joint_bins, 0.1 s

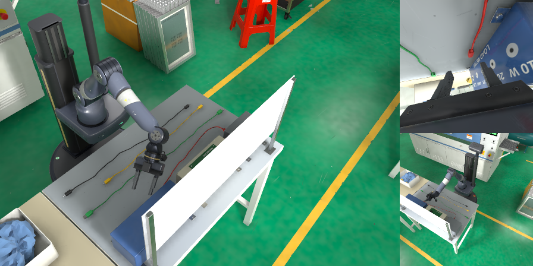R joints 5 44 64 -52 59 86, 659 -207 68, 26 -70 -66, 93 36 -1, 60. Torso joints 309. Base. Camera 1277 -707 1345, -38 53 -76, 76 64 6

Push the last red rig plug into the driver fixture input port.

130 129 127 128 126 127 139 128 128 128 128
